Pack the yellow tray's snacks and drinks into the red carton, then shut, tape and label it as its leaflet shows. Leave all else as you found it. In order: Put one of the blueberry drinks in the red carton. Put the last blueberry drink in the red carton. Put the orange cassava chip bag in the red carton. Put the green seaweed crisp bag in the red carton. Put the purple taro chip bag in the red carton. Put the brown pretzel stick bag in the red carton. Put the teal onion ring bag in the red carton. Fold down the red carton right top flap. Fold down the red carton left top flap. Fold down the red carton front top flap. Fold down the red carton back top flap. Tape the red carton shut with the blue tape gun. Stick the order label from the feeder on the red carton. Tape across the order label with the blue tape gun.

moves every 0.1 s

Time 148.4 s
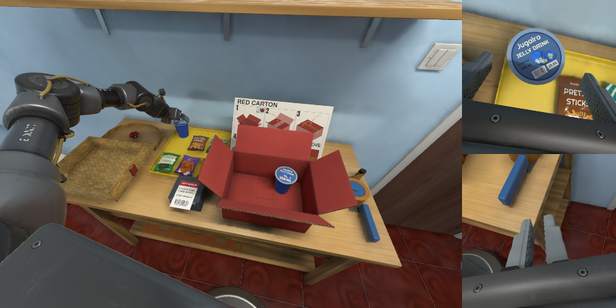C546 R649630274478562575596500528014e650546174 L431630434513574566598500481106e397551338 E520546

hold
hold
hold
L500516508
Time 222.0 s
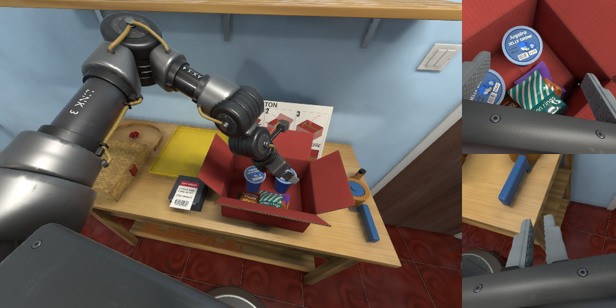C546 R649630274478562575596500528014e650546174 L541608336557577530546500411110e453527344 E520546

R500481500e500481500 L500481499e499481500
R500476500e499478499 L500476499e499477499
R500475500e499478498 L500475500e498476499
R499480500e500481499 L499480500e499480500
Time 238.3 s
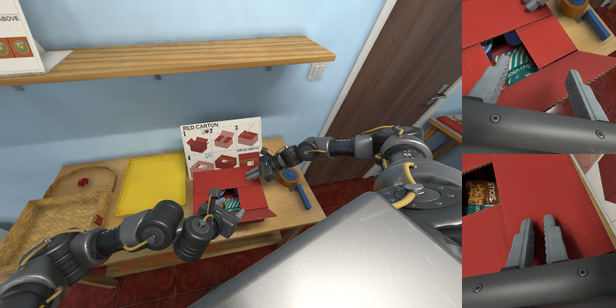C548 R518667362423564499498500600014e612585330 L501640314540564565585500448068e406611269 E472548

Le515541467
Le519538466
Le523536466
Le526533466
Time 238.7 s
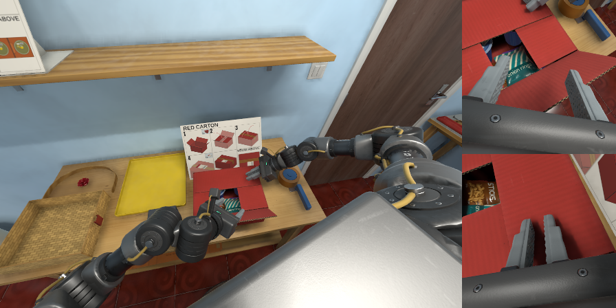C548 R518667362423564499498500600014e612585330 L501640314540564565585500448068e414627255 E472548

L501500498501500500497e525529467
L504499487502501500500e510519472
L508498475503502499500e490508481
L510498468503503498500e474497491
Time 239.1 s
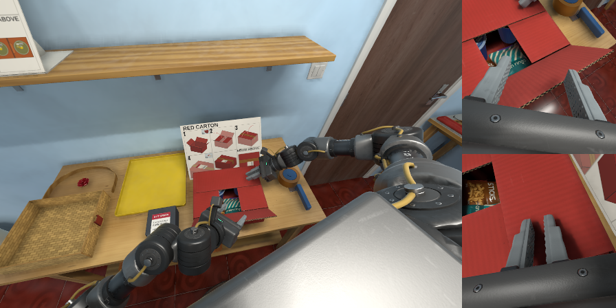C548 R518667362423564499498500600014e612585330 L503640307542562566584501446065e418635244 E472548

L508499474502502498500e472491501
L506500482502501498500e476488508
L506500488502501498500e482485516
L505501489501501499500e487482522
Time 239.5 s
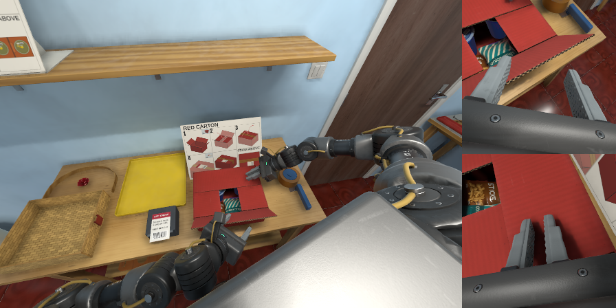C548 R518667362423564499498500600014e612585330 L506640299545559567583500444065e409631247 E472548

L505499490501501499500e496481526
L504501489501501499500e505483527
L504501488e517485530
L502504489501500499500e525486530
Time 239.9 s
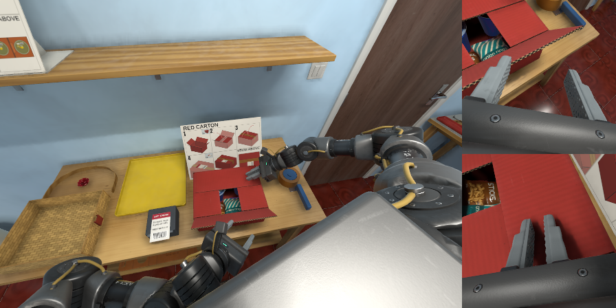C548 R518667362423564499498500600014e612585330 L508640294547558566582500442065e410624258 E472548

L505520490e517492517
L508537493501500500500e506500502
L506536505e491498499
L500523517e482490503
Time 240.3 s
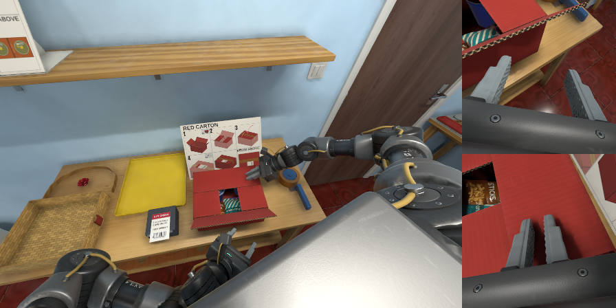C548 R518667362423564499498500600014e612585331 L510652293547557567582501442065e413622261 E472548

L495505524
L495490525
L497483526499500500500
L497483528
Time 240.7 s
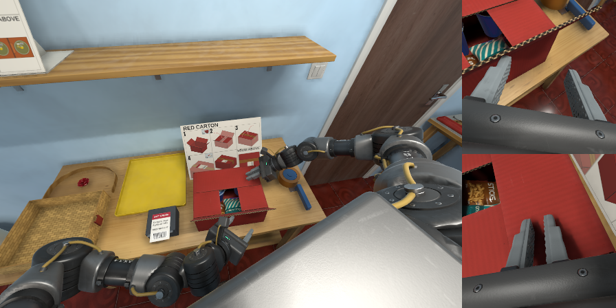C548 R518667362423564499498500600014e612585330 L508650303547558567582500443065e406615266 E472548

L495485531498500501500
L494489534497500502500
L493496537497499502500
L493502540497499502500
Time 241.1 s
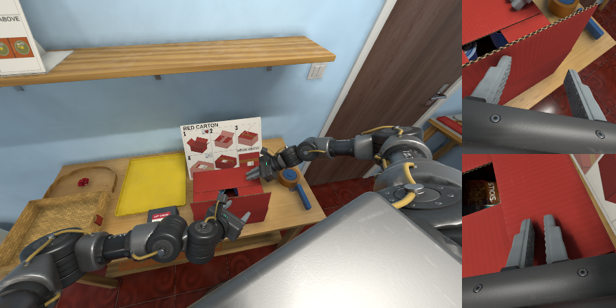C548 R518667362423564499498500600014e612585330 L506647317545561565582500443065e405610269 E472548

L493509540497499502500
L494514538497498502500
L495520534498498502500
L495526531498498502500
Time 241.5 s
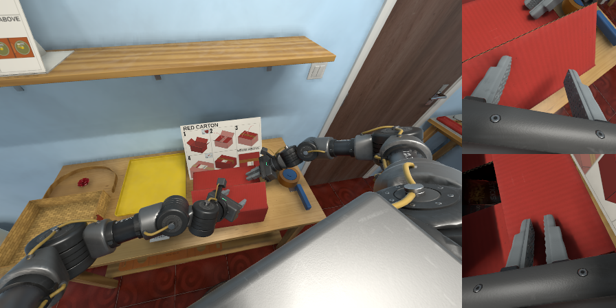C548 R518667362423564499498500600014e612585331 L504653331542565563583500445064e408607273 E472548

L496530526498499502500
L496531522497499502500
L496526523
L495519527499500501500
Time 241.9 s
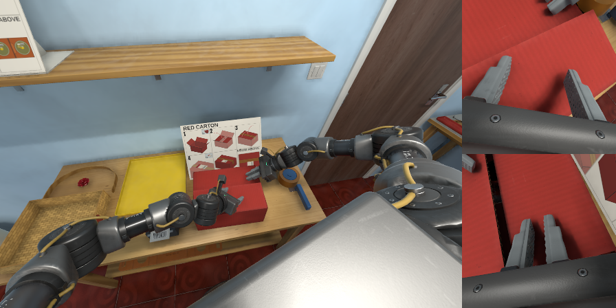C548 R518667362423564499498500600014e612586331 L503664339540568561584500445064e412608274 E472548

L494511530
L494506530
L496507522
L498510512
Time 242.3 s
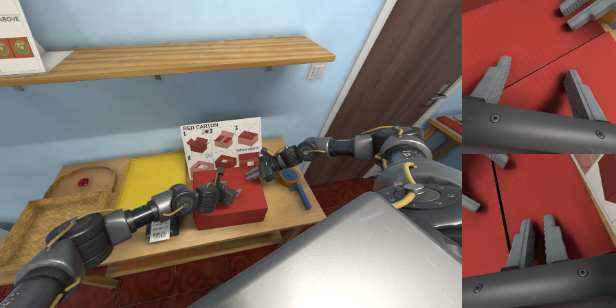C548 R518667362423564499498500600014e612585330 L501667349541568561583499445065e416606277 E472548

L499510505
hold
hold
R513491501500505500504
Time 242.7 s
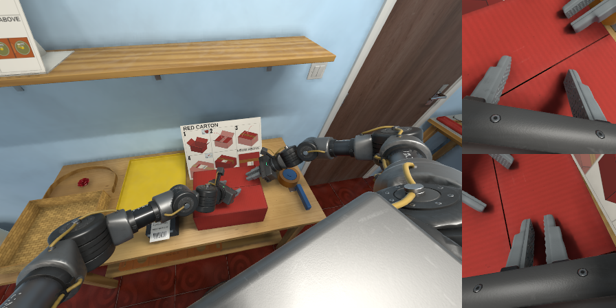C548 R518667362423564499499500600014e612586331 L501667350541567562584500445065e417607277 E472548

R526481502501510502511
R531482502502514503500
R529492499502517504507
R527498499501519505500
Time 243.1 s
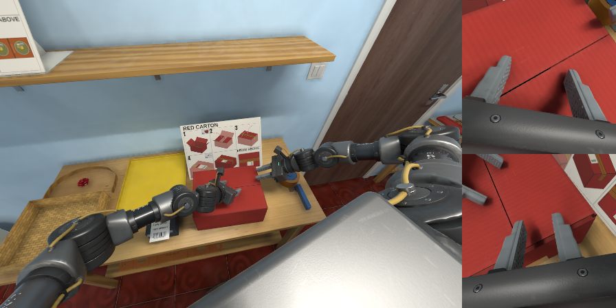C548 R530661362422561517520498598032e622579323 L501667350541567562584500445065e416607277 E472548

R527500500501519505506
R526500500502519505500
R527501499502519505505
R528503498502519504500
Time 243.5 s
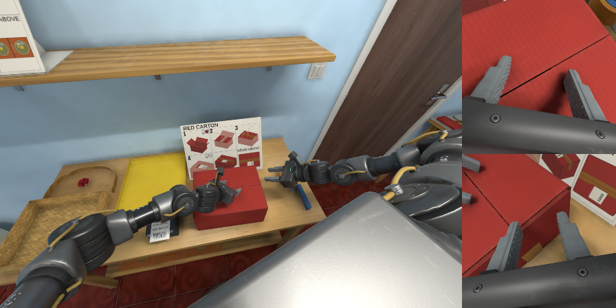C548 R541661361426555539545499589043e629576316 L501667350541567562584500445065e417607276 E472548

R530504499502519504503
R529506498503519504500
R530508498503519504503
R530510496503519503500
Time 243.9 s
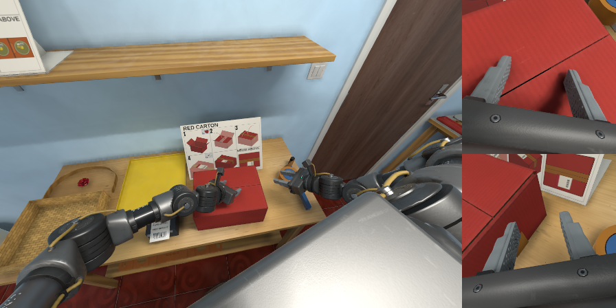C548 R554664360436550559567499574049e632577311 L501667350541567562584500445065e417607276 E472548

R531511496504519503500
R531513496504520503500
R532515496504520503500
R532517495504519503500e494529489
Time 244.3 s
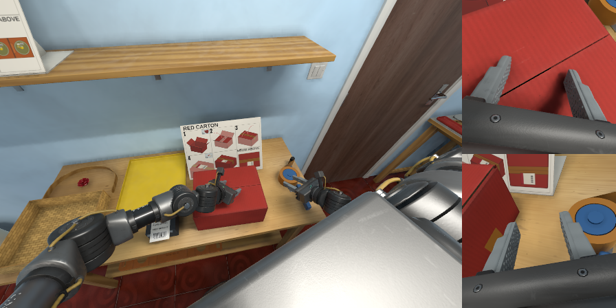C548 R567669358453544576585499553049e632585307 L501667350541567562584500445065e417607276 E472548

R533518495505519502500
R533518494505519502500
R533518494505519502500
R533519494504520502500e494532473
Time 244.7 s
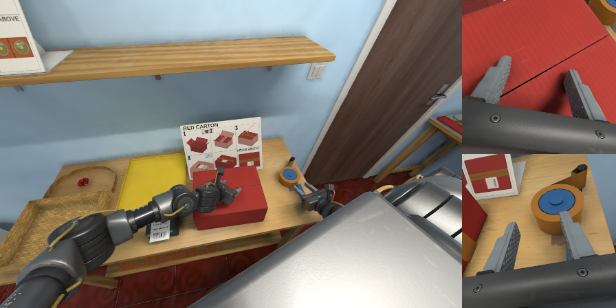C548 R581676355473537589596499529049e629596301 L501667350541567562584500445065e417607276 E472548

R531518494504519502500e496530469
R521511495503512501500e497520478
hold
hold
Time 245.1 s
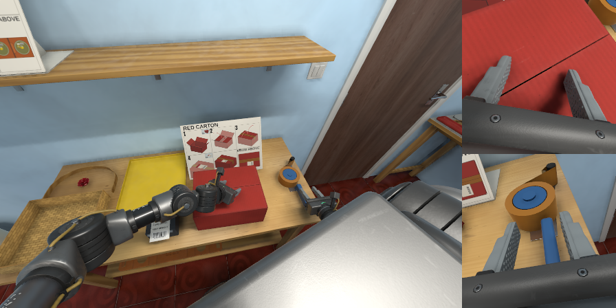C548 R588679354486534593599500515049e628604293 L501667350541567562584500445065e417607277 E472548

L499505499499500501500
R499501501
hold
hold
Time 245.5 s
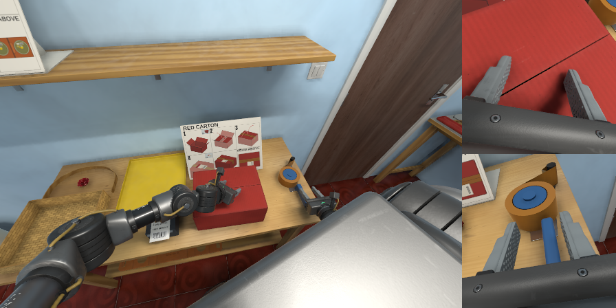C548 R588679354486534593599500515049e628604293 L501667350541567562584500445065e417607277 E472548

R500501501
R500502502
hold
hold
hold
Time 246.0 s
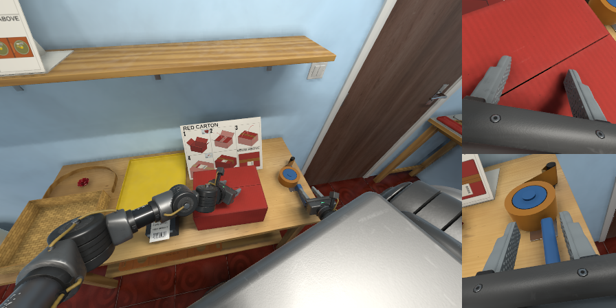C548 R588680354486534593599500515049e628605293 L501667350541567562584500445065e417607276 E472548

R501514505e496510492
R502529509e490519489
R504535509
R503533508500499500500
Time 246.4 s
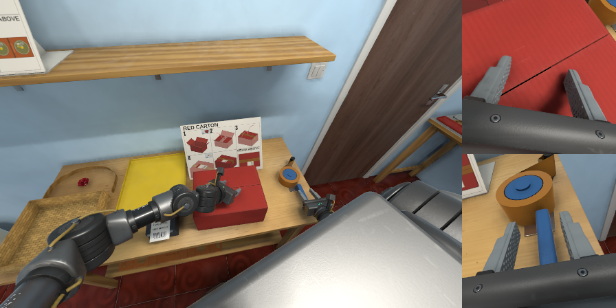C548 R589689357485534593599500516049e624611290 L501667350541567562584500445065e417607277 E472548

R502529505
R500524502
R500514500
hold
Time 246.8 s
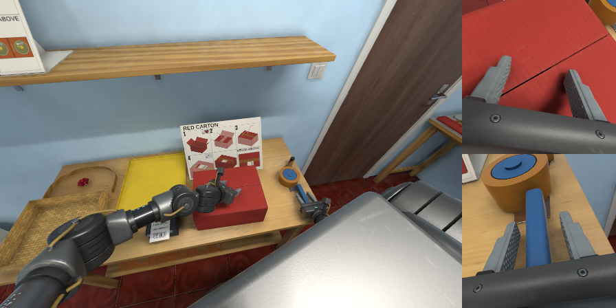C548 R589698358484534593599500517049e619618287 L501667350541567562584500445065e417607276 E472548

hold
R500500501499500500460
R500500501499500500460
R500500501500500500460
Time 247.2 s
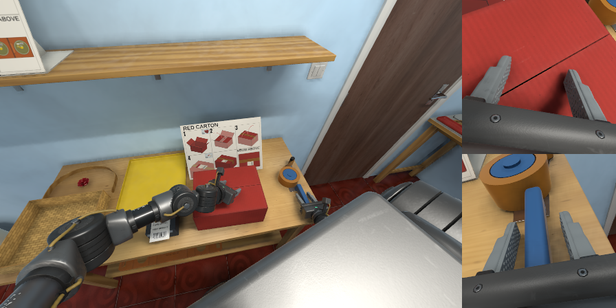C548 R589699358485534593599500517045e619618287 L501667350541567562584500445065e417607276 E472548

R499500500500500500460
R499500500500500500470
hold
R500499500
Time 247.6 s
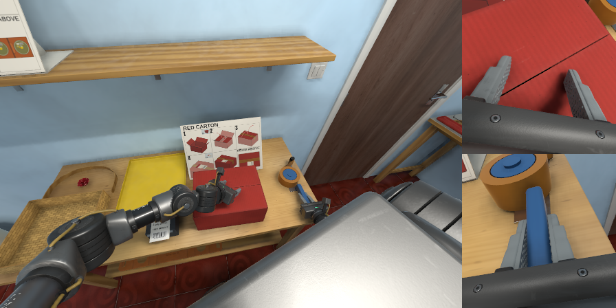C548 R589698358485534593599500516022e619618287 L501667350541567562584500445065e417607276 E472548

R500489501
R500478501
R500470502
R500468500
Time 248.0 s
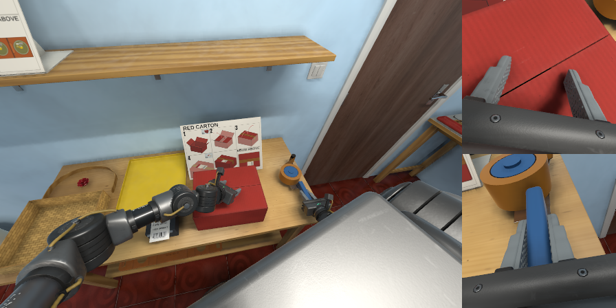C548 R589690357485536592599500516022e624611290 L501667350540567562584500445065e416607276 E472548

R500469500
R499471501
R499482502
R500492501
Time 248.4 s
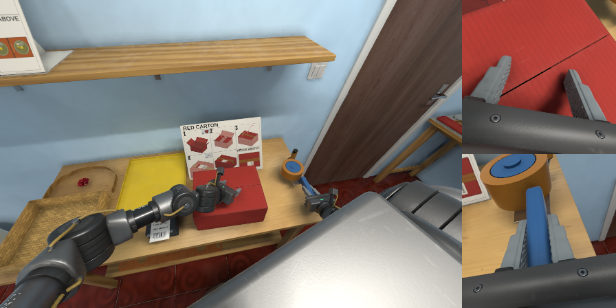C548 R589681358485536592599500516022e629604292 L501667350541567562584500445065e417607276 E472548

hold
hold
hold
R492485495495499500500
R484471490487498500500
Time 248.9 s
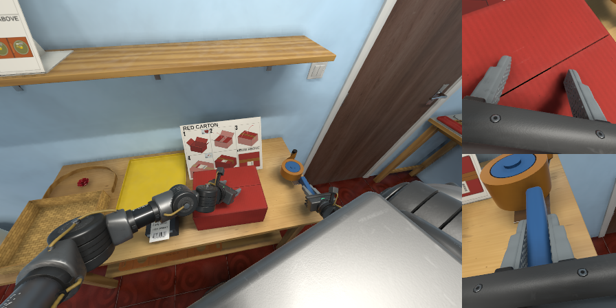C548 R587678356485542590599500517022e630601293 L501667350540567562584500445065e416607276 E472548

R480462487483497499500
R479462486482496499500
R479461486482496500500
R479460488483497500500
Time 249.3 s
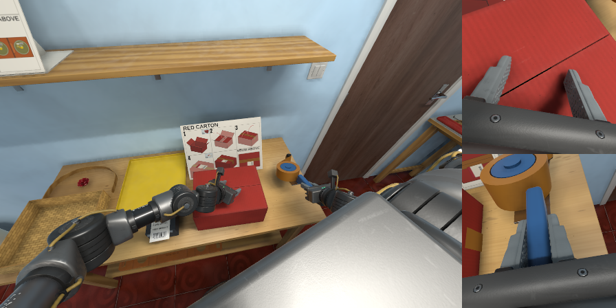C548 R580663350482566573598503521022e636576303 L501667350540567562584500445065e417607276 E472548

R480461491484497501500
R480463495484497501500
R481465499485497501500
R482466503487497501500
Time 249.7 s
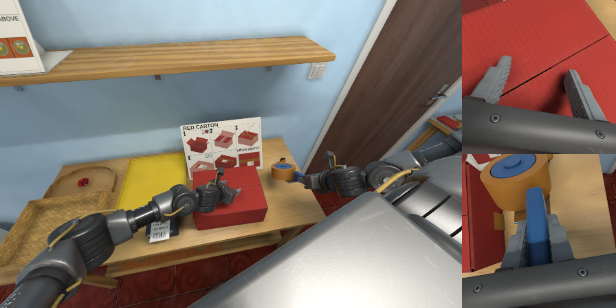C548 R572649348480581555597508523022e636550310 L501667350540567562584500445065e417607276 E472548

R484467505488497502500
R483465509488497502500
R481463512487497502500
R481463514488498501500
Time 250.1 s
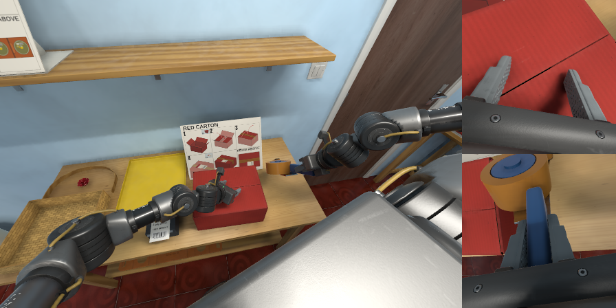C548 R565635350476590535595515526022e634540312 L501667350540567562584500445065e417607276 E472548

R485470513491499501500e499529506
R488479512494499502500
R490483512495499503500e495558505
R490483511495499502500e488559512
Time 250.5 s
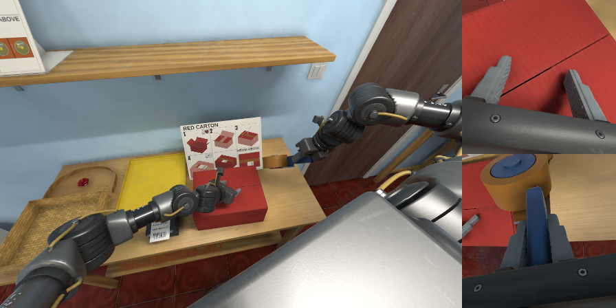C548 R562627354475594524595519526022e634556313 L501667350540567562584500445065e417607276 E472548

R489483510495500502500e484536517
R486484510496499502500e486505518
R487485508496499502500e490488515
R488486507497499502500e492483513
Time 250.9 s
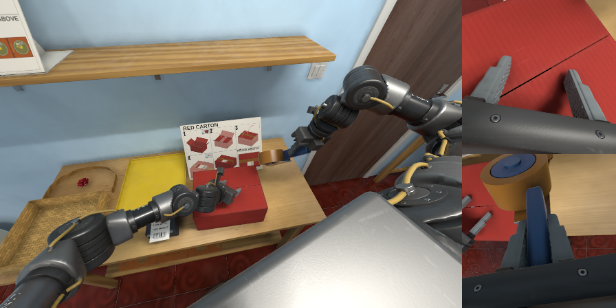C548 R557621357474595517594521526022e629564320 L501667350541567562584500445065e417607276 E472548

R490487506497500502500e493481512
R490488506497500502500e493482511
R490488507497499502500e492483511 Le502500500
R489487507496499502500e491484511 Le501500500
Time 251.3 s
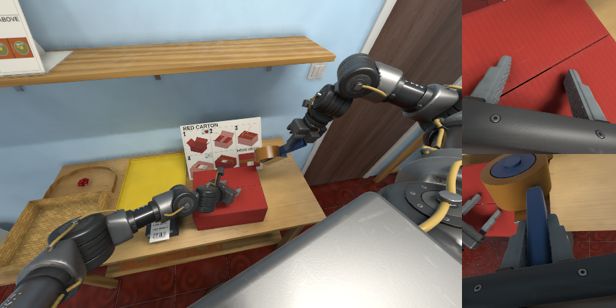C548 R553617360473596510594524525022e625558325 L501667350540567562584500445065e416607276 E472548

R483484507495499502500e485483517 Le500501500
R473481508493499502500e476479524 Le501501500
R465479509492499502500e469476528
R456479509492499502500e462474530 Le502503498
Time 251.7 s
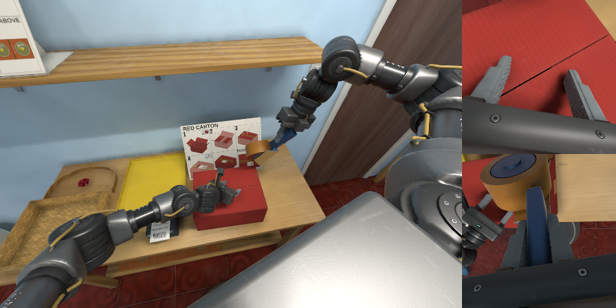C548 R542611363471596499593528524022e616552334 L501669349540567562584500445065e417608276 E472548

R448482506492499501500e456471529
R445487503493500500500e451472527
R442489501495500501500e449470523
R442493498495500500500e449471519
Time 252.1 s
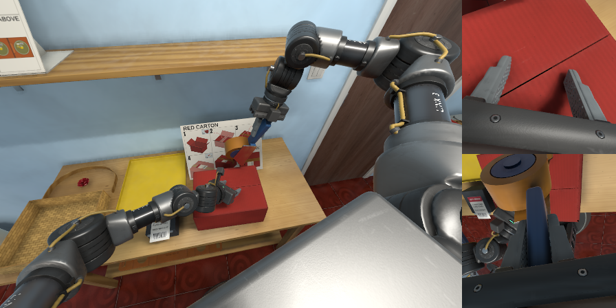C548 R519605364472595489593530522022e597538346 L501667350541567562584500445065e417607276 E472548

R442493496495500500500e446477517
R442494495496501499500e442487516
R442495494496501499500e442492513
R442497493496501499500e441495510
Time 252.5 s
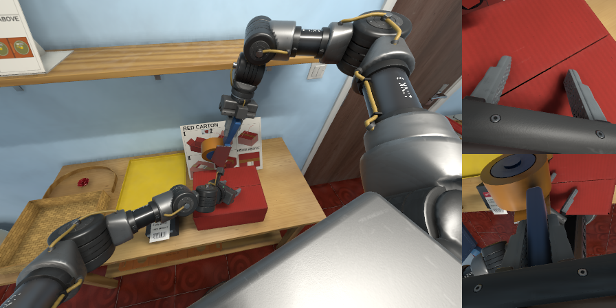C548 R496603361475595482594528519022e573531353 L501667350541567562584500445065e417607276 E472548

R443498491496500499500e440488504
R443498488497500498500e437487500
R445497488498501497500
R444498486498501496500
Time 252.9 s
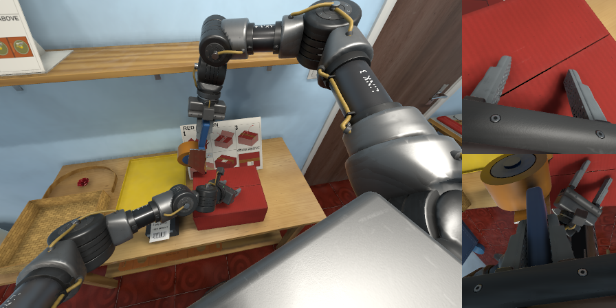C548 R472602357480595478596524517022e548527353 L501667350541567562584500445065e417607276 E472548

R445500485498501496500
R447505482497501495500
R449511480496501494500e432500478
R458521476495501492500e434506475
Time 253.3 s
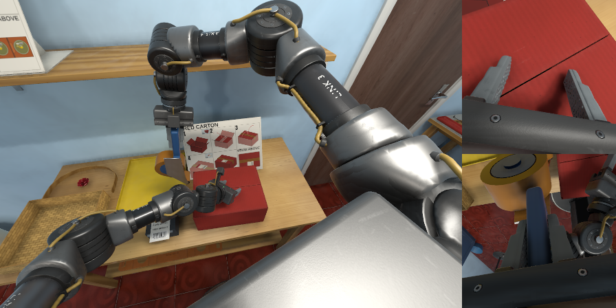C548 R451606349489595472598515515022e520527347 L501667350541567562584500445065e417607276 E472548

R468531474495501491500e441517475
R480540478496501492500e452528479
R489543485496500493500e462532482
R500537496498500495500e478527489
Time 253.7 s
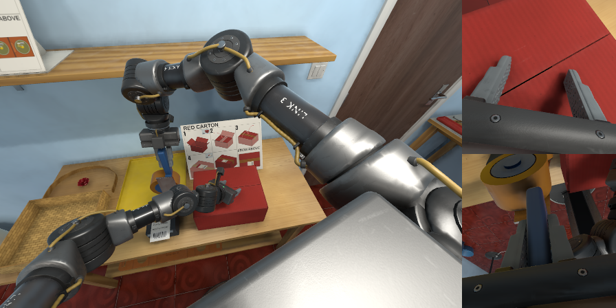C548 R443622341501594466599504514022e500537338 L501667350541567562584500445065e417607276 E472548

R509530502500500497500e493519496
R516518505501501498500e507509505
R519506503e512500509
R514500502500500500500e510498506 Le502500500
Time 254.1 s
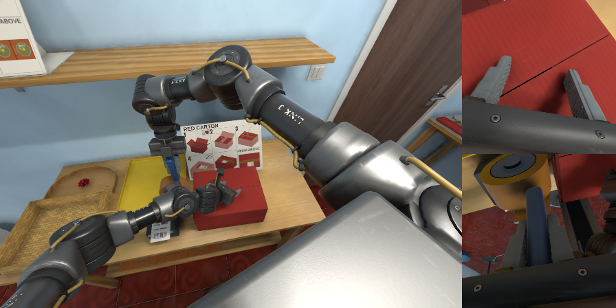C548 R448631342502594467599502513022e501544340 L501669350540567562584500445065e418609276 E472548

Re503499500
hold
hold
hold
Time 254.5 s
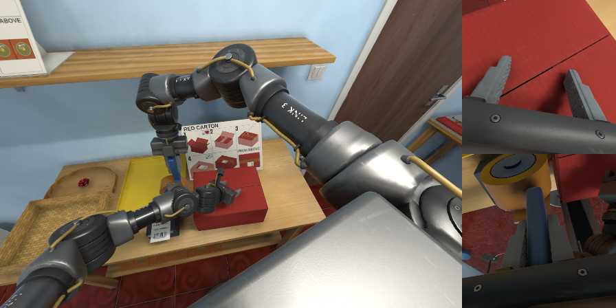C548 R449630342502594467599503514022e503543341 L501668350541567562584500445065e418607276 E472548

R507490501 L501508499
R510480501 L501510499
R509472502e497476494 L501511498
R507472501e492474490
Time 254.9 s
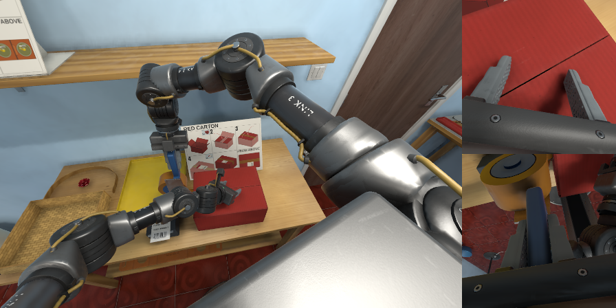C548 R450622342500594467599505514022e506539343 L501668350541567562584500445065e417608276 E472548

R506472502e490476489
R506475501e489480489
R506479502e489484490
R505486502e490490492
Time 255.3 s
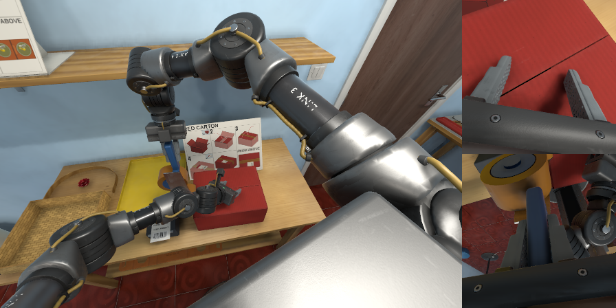C548 R451613342504594467599500513022e505531340 L501668350541566563584500445065e417608276 E472548

R502495502e498495498
R503503502e504500503
R512504503499500502500e515500510
R519501504498500502500e524499514
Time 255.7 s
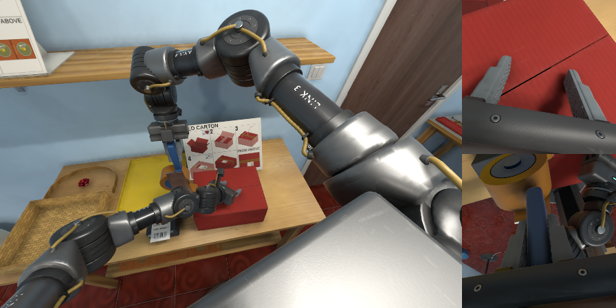C548 R454614343504594467599501514022e507530342 L502668350541566563584500445065e418608276 E472548

R516499504e520499511
R508499503e507500504
Re500499500
hold
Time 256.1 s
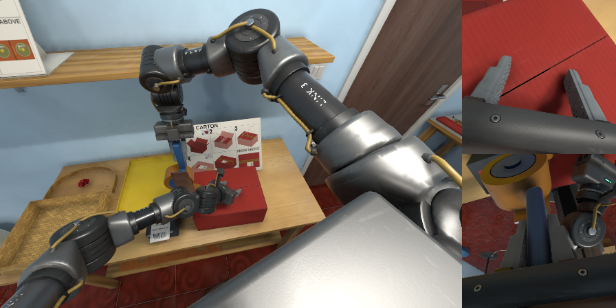C548 R457614343503594466599502513022e511530344 L501668350541566563584500445065e417608276 E472548

hold
R511502503499500502500
R521503505
R519504505
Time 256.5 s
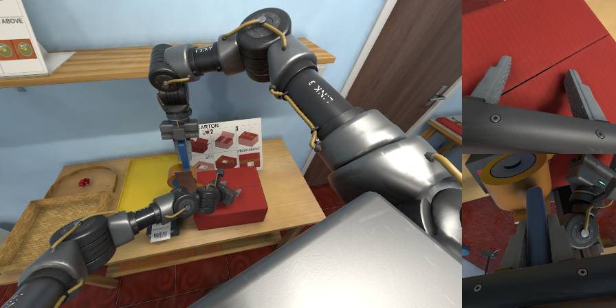C548 R461614344501594466599504513022e517530347 L501668350541566563584500445065e417608277 E472548

R509504503
R501504502500500500500
R498504501
hold
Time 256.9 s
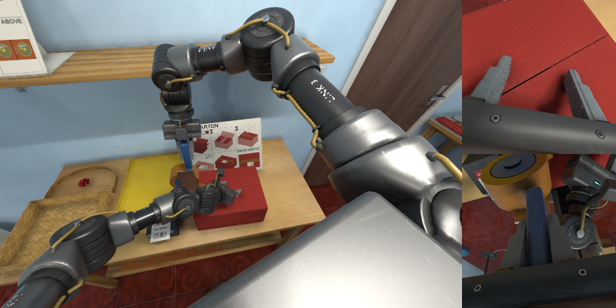C548 R462614344502594466599503513022e519530348 L501668350541566563584500445065e418608277 E472548

hold
L502502500498501502500
R503504503 L503493497498502502493
R515504504499500503500 L505488484500499500500
